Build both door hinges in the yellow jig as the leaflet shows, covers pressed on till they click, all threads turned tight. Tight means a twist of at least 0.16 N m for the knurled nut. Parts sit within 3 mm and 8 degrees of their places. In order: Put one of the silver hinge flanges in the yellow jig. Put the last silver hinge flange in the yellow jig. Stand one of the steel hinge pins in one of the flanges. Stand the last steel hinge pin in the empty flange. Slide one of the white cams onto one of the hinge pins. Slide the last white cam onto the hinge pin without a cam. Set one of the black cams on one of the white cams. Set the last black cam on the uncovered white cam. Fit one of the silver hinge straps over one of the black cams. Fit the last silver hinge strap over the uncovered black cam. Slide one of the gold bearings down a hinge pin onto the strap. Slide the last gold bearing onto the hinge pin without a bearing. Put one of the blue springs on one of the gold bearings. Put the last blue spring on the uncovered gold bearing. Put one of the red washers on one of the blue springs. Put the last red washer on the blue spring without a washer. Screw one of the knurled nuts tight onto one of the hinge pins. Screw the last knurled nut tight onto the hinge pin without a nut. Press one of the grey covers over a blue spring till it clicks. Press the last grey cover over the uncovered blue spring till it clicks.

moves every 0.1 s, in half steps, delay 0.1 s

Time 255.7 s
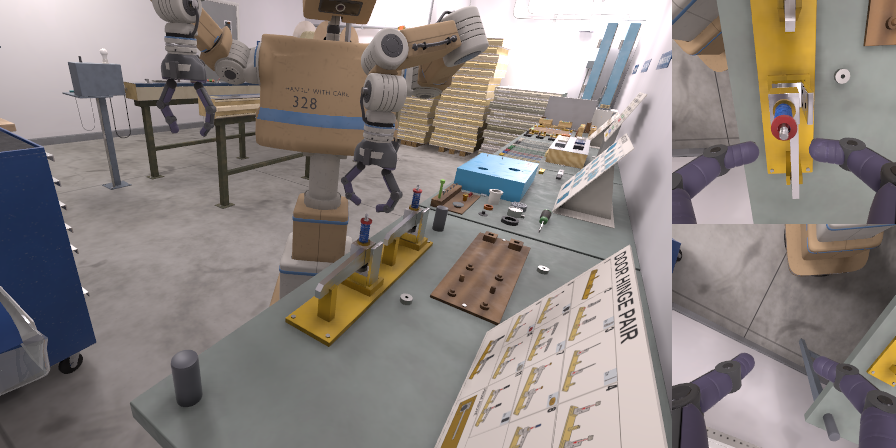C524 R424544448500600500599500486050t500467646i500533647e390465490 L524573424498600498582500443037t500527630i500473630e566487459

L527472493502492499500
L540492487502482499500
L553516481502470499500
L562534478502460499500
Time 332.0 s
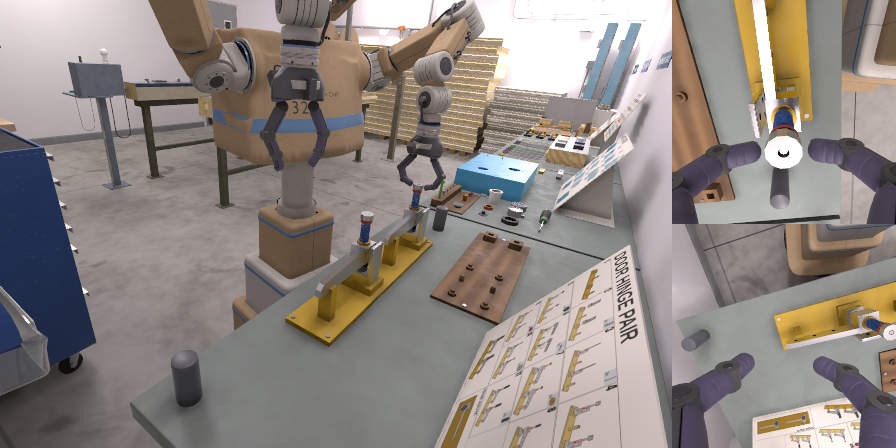C524 R488544398500600500580500560050t500467646i500533647e434465404 L565581482501600500421500562035t500526630i500475630e584475521

L499498503500414500500
L501498502500392500500e506510500
L499498503500382500500
L499498503500378500500
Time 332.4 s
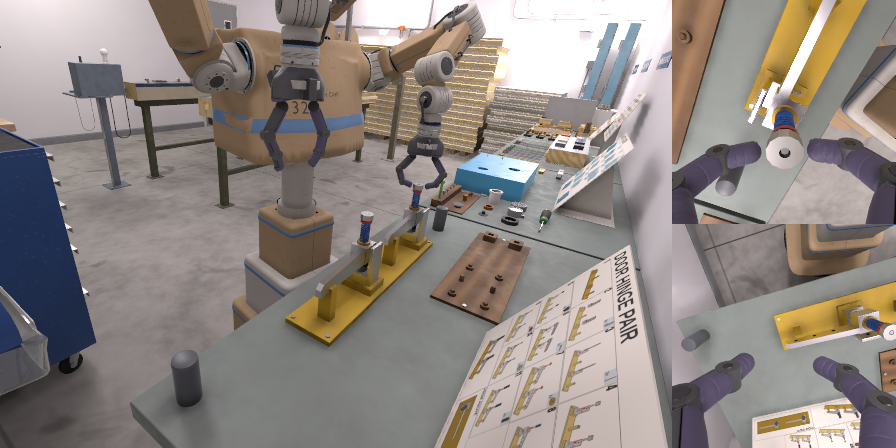C524 R488544399500600500580500560050t500467646i500533647e434465404 L565581482500600501400500501034t500526630i500475630e585477521

L499498503499378498500
L499498504499378498500
L499498504499380498500e509512501
L499498503500378500500
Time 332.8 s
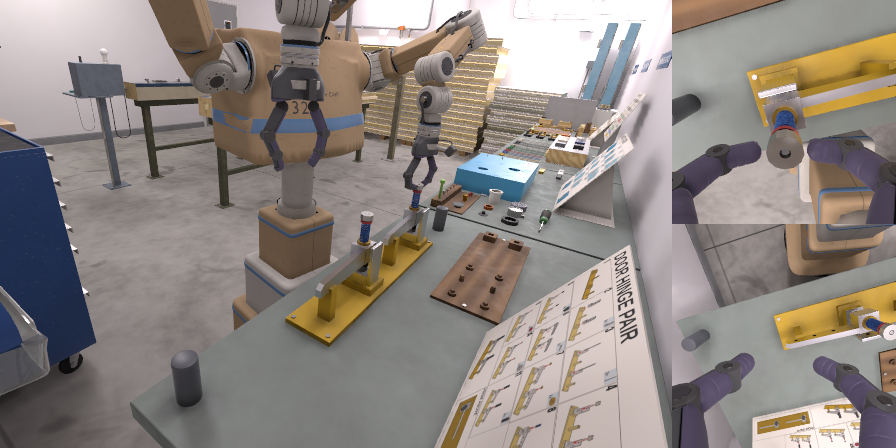C524 R488544398500600500580500560050t500467646i500533647e434465404 L565581482500600500435500424034t500526630i500475630e588480522

L499498503500376500500
L499498503500380500500e506512500
L499498503499380498500
L499498503499380498500
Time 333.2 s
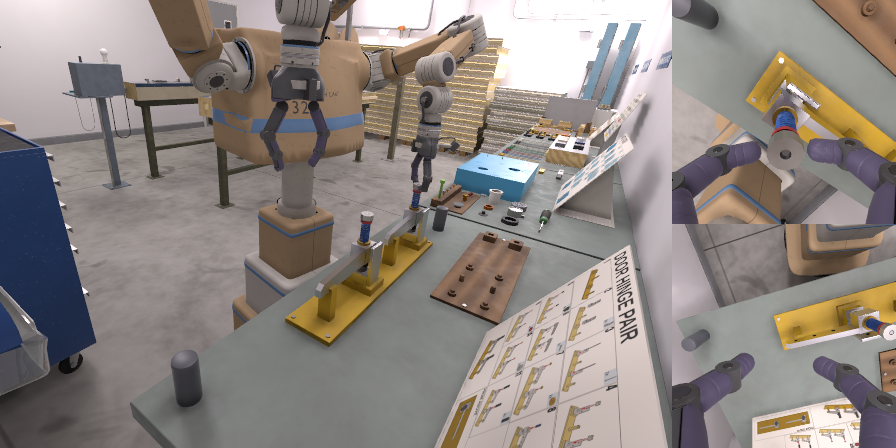C524 R488544399500600500580500560050t500467646i500533647e434465404 L565581482500600500518500402034t500526630i500475630e589483522

L499498503500378500500
L499498503500378500500e504514499
L499498503500380500500
L499498503500378500500
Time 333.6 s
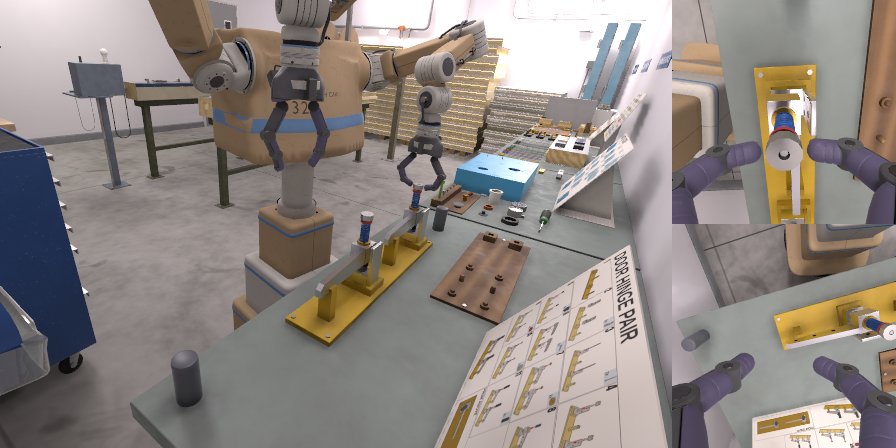C524 R488544399500600500580500560050t500467646i500533647e434465404 L565581482500600500587500451034t500526630i500475630e591486523

L499498503500378500500
L499498503500378500500e503510497
L499498503500378500500
L499498503500380500500
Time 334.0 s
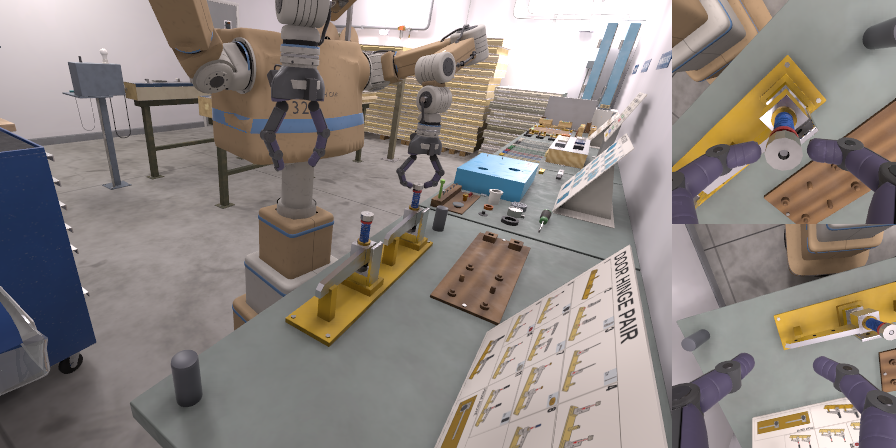C524 R488544399500600500580500561050t500467646i500533647e434465404 L565581482500600500589500546034t500526630i500475630e592489523

L499498503500378500500e497496499
L499498503500378500500
L499496503500378500500e497498499
L501498502500382500500
